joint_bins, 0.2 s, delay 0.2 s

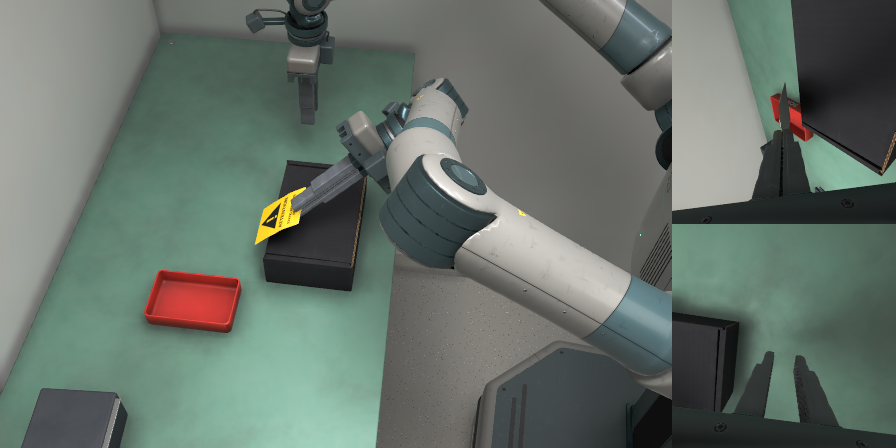R joints 119 24 -121 71 -59 82 32, 720 -209 112, 0 1 -100, 9 -100 -1, 27. L joints 119 3 -113 106 69 -100 24, 669 39 149, 72 45 -53, -57 -5 -82, 0. Torso joints 557. Base. Camera 449 742 1029, 14 -60 -79, -97 -22 0

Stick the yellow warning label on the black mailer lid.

128 128 128 128 128 128 128 53 128 126 128 127 129 128 128 0 128 128 128 128
